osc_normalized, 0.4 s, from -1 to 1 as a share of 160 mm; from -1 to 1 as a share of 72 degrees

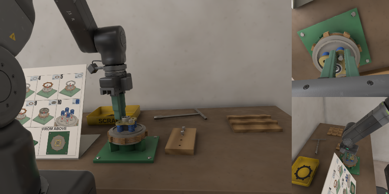R 457 -100 929, 0 0 -100, 96 -26 0, 14. Base. Camera -218 -307 1128, 96 17 -21, 16 -98 -8

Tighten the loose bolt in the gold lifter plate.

[-0.006, 0.001, 0.002, 0.003, 0.002, 0.161, 0.94, 0.000, 0.000, 0.000]
